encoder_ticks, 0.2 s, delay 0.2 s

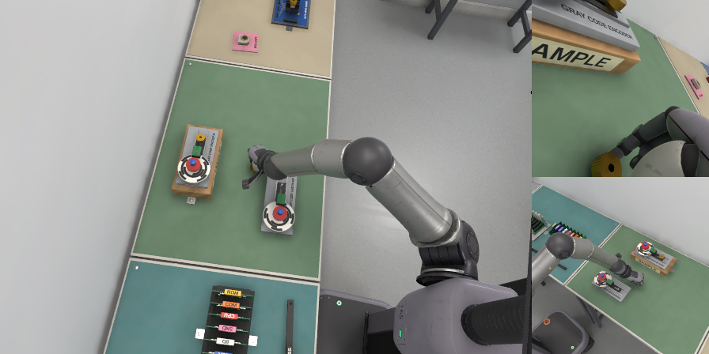R joints 128 14 -15 96 89 18 -56, 522 -381 867, 0 0 -100, 55 -83 0, 13, tips 12 21 105, 12 55 106, 5 37 62, -8 34 55. Torso joints 765. Base. Camera 475 132 1894, 1 -43 -90, -98 -20 9
3503,2209,1878,3143,3055,2252,1406,13,12,21,105,12,55,106,5,37,62,-8,34,55,765,0,0,2048

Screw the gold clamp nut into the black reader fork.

3518,2212,1879,3149,3071,2257,1383,0,13,33,102,14,42,102,5,37,58,-8,34,52,765,0,0,2048
